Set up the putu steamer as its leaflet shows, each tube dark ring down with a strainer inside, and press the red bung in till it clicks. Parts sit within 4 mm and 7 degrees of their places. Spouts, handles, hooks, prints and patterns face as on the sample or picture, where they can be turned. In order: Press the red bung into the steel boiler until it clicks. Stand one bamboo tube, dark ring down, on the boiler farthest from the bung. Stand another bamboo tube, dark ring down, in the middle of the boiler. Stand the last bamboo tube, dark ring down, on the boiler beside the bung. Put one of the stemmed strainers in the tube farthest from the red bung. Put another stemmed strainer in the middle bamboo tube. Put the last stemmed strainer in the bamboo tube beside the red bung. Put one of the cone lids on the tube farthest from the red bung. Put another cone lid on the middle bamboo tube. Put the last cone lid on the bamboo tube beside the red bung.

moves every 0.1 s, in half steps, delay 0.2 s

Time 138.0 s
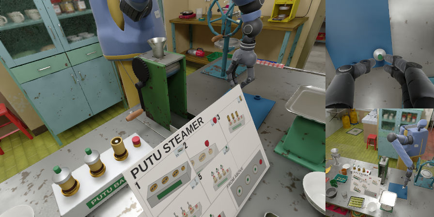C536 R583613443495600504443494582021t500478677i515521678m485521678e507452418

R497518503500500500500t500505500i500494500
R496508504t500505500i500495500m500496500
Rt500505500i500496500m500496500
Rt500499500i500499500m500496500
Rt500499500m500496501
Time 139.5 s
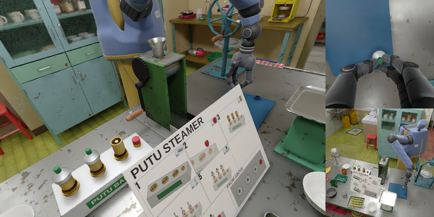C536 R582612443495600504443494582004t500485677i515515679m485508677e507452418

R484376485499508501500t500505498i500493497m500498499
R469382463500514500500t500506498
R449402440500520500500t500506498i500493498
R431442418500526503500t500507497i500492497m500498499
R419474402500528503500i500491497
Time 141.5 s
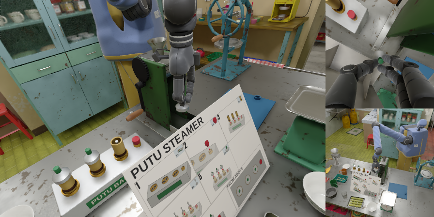C536 R500576363501600507540493591001t500486676i515515679m485504676e413448416

R372490450499526501500
R373490452499520501500
R373492455499514501500
R382498457499508501500
R396508462
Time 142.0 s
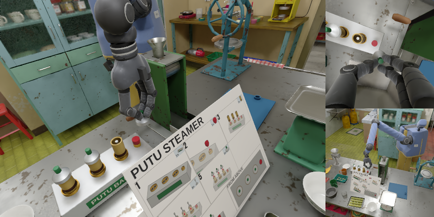C536 R467575349502600507558493581001t500486676i515515679m485504676e399445424

R431520475
R468528490t500505498i500490496
R493522499
hold
hold
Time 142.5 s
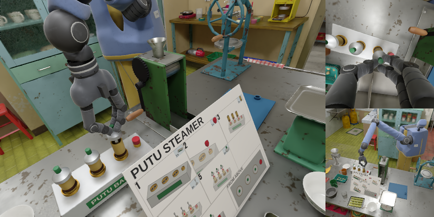C536 R452580342502600507559493580001t500486676i515515678m485504676e396447425

R500496503
hold
hold
hold
R502498504
hold
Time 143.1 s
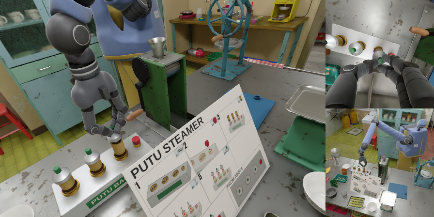C536 R452581342502600506559494580001t500486676i515514678m485504676e396447425

hold
hold
R500498500501500501500
R500502500504500504500
R501506499506500505500
R500508497506500505500
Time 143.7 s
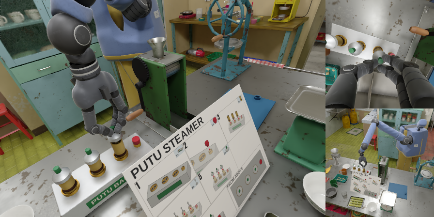C536 R452581342501600507559494580001t500486676i515514678m485504676e398447424

R500510500504500504500
R499508501
R497508503
R497508503
R500508503
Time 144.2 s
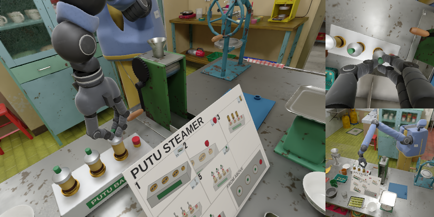C536 R452584342498599511560493580001t500486676i515514678m485504676e401448421

R500508503
R500508503
R499506501
R499504501
R500502503
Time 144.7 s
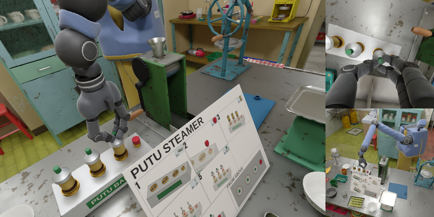C536 R452587342498599511560493580001t500486676i515514678m485504676e401450420

R500496503
hold
hold
hold
hold
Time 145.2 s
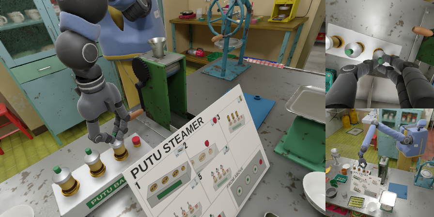C536 R452587342498599511560493580001t500486676i515514678m485504676e401450420

hold
hold
Rt500502500i500496499
Rt500499500i500501500
Rt500498500i500502500m500502500
R499498504t500497499i500503499m500504500
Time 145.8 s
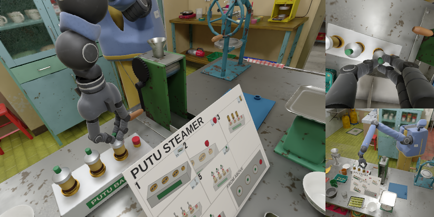C536 R452587342498599511560493580002t500485677i515515678m485504676e401450420

Rt500496499i500504499m500505500
Rt500497500i500503500
Rt500499500i500501500m500508501
Rt500498501i500501501m500509502
R500490503t500490501i500509500m500517502
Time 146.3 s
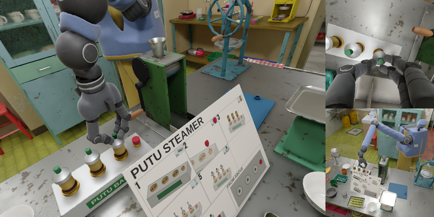C536 R452587342498599511560493580011t500481676i515519678m485510676e401450420

R500478503t500483500i500516500m500521501
R499462501t500485500
R499448501m500510500
R500434503
R500426503
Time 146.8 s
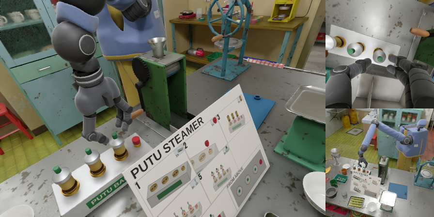C536 R452581342498599511560493580047t500464677i515534678m485534678e402446422

R500424503
R500426503
R500442503
R500458503
R500476503
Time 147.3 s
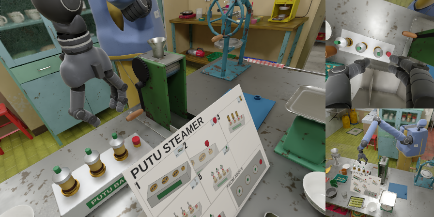C536 R452563342498599510560493580049t500463677i515535678m485535678e403437428

hold
R499496501
hold
hold
hold
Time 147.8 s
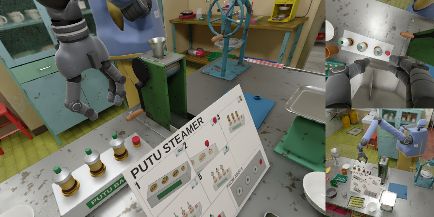C536 R452560342498599511560493580049t500463677i515535678m485535678e404436429

R497496503
hold
R497496503
R499496504
hold
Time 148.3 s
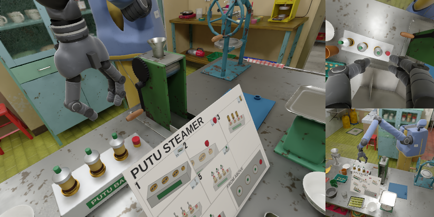C536 R452560342498599511560493580049t500463677i515535678m485535678e404436429

hold
hold
hold
hold
hold
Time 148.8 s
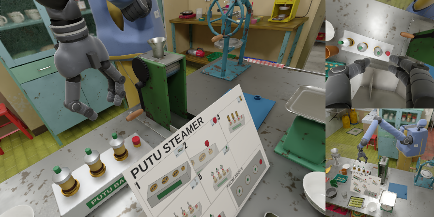C536 R452560342498599511560493580049t500463677i515535678m485535678e404436429

done
